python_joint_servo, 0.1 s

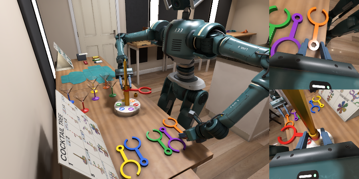R joints 79 44 -104 113 -98 19 -10, 433 -2 166, 21 79 -58, 97 -26 0, 42. L joints 78 84 -130 96 -33 48 -125, 276 358 19, 0 -70 -71, -100 1 0, 37. Torso joints 469. Base. Camera 741 766 566, -38 -80 -46, -90 44 -2
right.servo_j([1.381, 0.775, -1.807, 1.969, -1.711, 0.337, -0.167])
right.gripper.move(0.042)
left.servo_j([1.361, 1.473, -2.261, 1.669, -0.575, 0.834, -2.183])
left.gripper.move(0.037)
torso.move(0.469)
base.move(0.000, 0.000, 0.000)

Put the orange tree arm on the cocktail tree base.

right.servo_j([1.389, 0.796, -1.806, 1.987, -1.693, 0.343, -0.183])
left.servo_j([1.379, 1.495, -2.253, 1.692, -0.608, 0.844, -2.149])
left.gripper.move(0.000)
